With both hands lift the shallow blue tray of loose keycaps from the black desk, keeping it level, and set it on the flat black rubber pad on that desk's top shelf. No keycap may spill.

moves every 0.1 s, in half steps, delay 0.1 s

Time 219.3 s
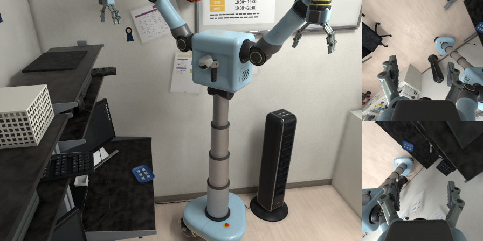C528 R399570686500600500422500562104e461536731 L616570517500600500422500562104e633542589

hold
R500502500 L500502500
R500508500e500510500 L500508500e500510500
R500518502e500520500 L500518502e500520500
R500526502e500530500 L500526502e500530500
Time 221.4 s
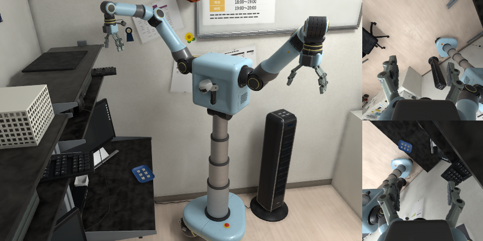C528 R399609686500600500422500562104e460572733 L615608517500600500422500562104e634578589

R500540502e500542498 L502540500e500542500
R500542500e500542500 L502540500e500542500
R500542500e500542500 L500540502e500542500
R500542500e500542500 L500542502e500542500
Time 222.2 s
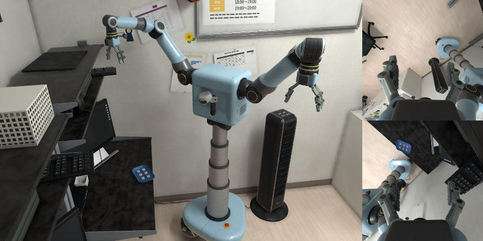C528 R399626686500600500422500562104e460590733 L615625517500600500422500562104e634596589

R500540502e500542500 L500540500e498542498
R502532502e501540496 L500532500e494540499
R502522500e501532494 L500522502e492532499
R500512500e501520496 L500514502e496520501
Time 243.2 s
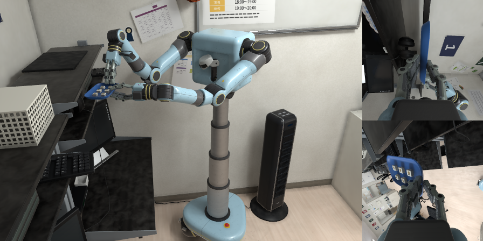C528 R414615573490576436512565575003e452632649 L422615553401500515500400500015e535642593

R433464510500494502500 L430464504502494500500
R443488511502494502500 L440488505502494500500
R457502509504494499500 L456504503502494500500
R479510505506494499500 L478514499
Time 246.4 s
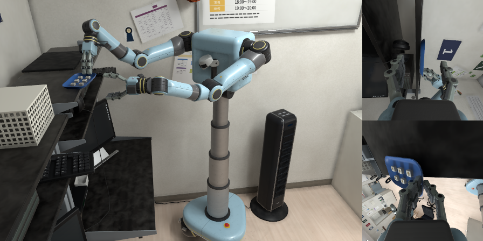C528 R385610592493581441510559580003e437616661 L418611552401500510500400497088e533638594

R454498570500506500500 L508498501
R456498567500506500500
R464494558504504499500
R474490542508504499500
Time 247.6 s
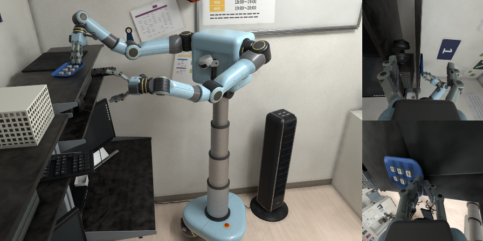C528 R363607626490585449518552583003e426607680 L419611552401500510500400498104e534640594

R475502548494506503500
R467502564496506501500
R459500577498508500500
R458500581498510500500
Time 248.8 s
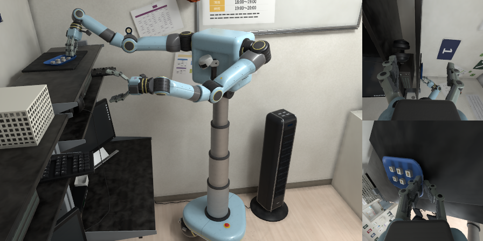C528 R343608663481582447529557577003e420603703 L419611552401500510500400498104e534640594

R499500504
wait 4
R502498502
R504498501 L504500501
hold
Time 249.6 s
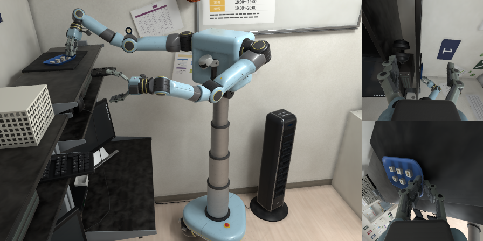C528 R343608664480582447529557577003e420604704 L419611552401500510500400498104e534640594

hold
hold
R502496500500500500510
R502492502500500500509
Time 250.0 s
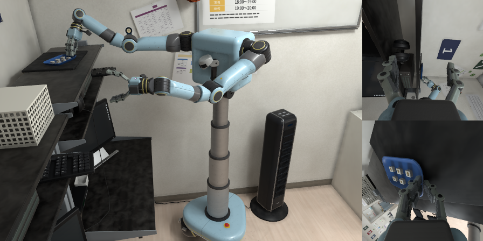C528 R343608664480582447529557577003e420604704 L419611552401500510500400498104e534640594

R503484508
R506476513
R509468519
R510460525498500500516
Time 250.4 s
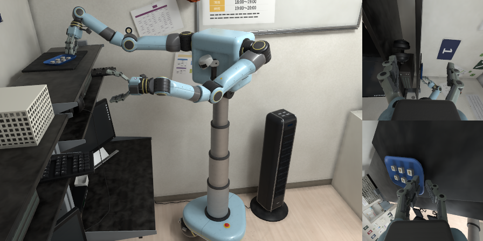C528 R343605666480582447529557577015e420602704 L419611552401500510500400498104e534640594

R503454534498502502500
R498452543497504505540
R496456541497504505540
R495464537497502505540 L500498502
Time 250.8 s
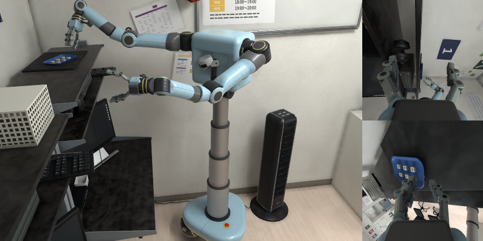C528 R344597671479582446529558576033e421596707 L420611552401500510500400498104e534640594

R498474525499502504540
R500482516498502502536
R501490508
hold
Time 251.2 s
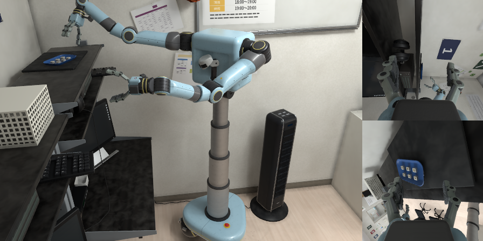C528 R343590678475580445529560574096e421592709 L419611553401500510500400498104e534640594

hold
hold
hold
hold
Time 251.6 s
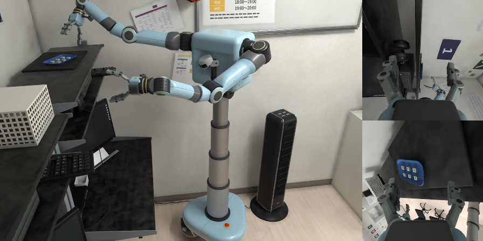C528 R343590679475580445529561574104e421591709 L419611553401500510500400498104e534640594

hold
hold
hold
hold
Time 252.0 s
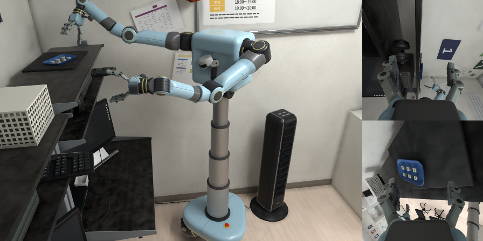C528 R343590679475580445529561574104e421591709 L419611553401500510500400498104e534640594

done
